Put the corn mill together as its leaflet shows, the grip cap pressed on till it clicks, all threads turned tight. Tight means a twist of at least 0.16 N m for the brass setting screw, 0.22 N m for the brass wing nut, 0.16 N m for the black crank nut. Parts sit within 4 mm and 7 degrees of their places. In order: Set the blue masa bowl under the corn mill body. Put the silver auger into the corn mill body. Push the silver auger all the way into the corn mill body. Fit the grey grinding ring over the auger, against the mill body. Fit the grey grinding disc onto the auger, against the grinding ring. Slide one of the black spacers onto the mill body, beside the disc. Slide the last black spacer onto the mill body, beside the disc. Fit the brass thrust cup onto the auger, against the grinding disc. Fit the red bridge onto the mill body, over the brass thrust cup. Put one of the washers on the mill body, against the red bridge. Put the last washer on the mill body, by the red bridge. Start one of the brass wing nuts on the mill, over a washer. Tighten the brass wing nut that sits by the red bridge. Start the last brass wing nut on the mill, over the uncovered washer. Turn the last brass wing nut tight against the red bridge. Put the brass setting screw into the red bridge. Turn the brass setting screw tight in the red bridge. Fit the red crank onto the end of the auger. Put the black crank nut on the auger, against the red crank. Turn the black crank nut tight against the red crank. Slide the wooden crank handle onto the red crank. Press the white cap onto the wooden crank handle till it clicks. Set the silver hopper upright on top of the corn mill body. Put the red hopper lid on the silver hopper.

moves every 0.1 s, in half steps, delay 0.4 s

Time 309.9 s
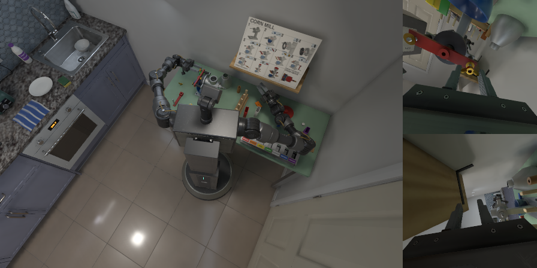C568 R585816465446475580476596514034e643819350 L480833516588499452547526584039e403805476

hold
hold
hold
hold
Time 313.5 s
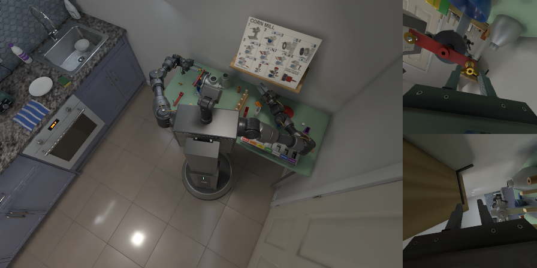C568 R585816465446475580476596514034e643819349 L480833516588499452547526584039e404805476

hold
hold
L501498498
L501496496
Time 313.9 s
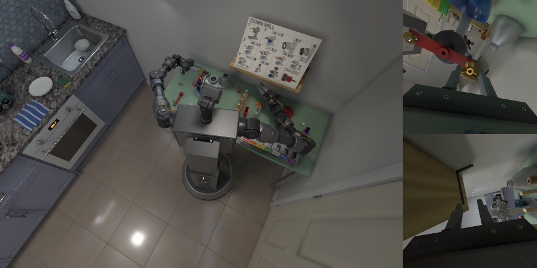C568 R585816465446475580476596514034e643819349 L480833516588499452547526584039e404805476

L503496497
L503498497500498500500
hold
hold
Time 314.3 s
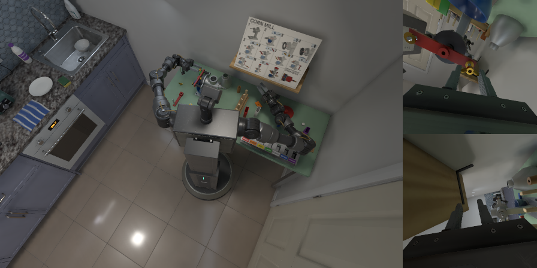C568 R585816465446475580476596514034e643819349 L480833516588499452547526584039e404805476

hold
hold
hold
hold
